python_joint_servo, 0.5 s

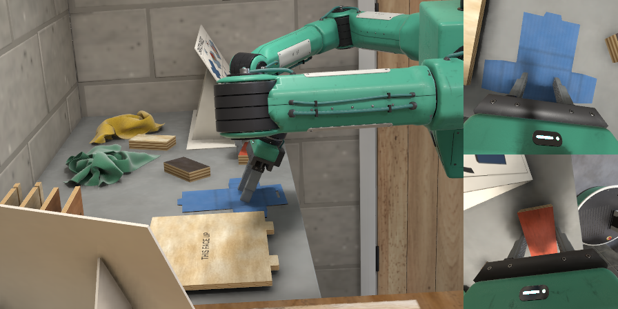R joints 88 58 -95 113 -94 84 -33, 529 -291 17, 0 0 -100, -100 4 0, 57. L joints 92 15 -103 113 63 -86 112, 519 -10 17, 41 8 -91, 19 -98 0, 55. Torso joints 521. Base. Camera 322 1517 582, 14 -94 -30, -99 -12 -6
right.servo_j([1.528, 1.013, -1.665, 1.965, -1.646, 1.460, -0.575])
right.gripper.move(0.057)
left.servo_j([1.600, 0.260, -1.802, 1.967, 1.099, -1.509, 1.958])
left.gripper.move(0.055)
torso.move(0.521)
base.move(0.000, 0.000, 0.000)

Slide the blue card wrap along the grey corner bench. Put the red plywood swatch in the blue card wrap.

right.servo_j([1.527, 1.013, -1.665, 1.962, -1.646, 1.458, -0.578])
right.gripper.move(0.047)
left.servo_j([1.595, 0.183, -1.799, 1.845, 1.115, -1.488, 1.916])
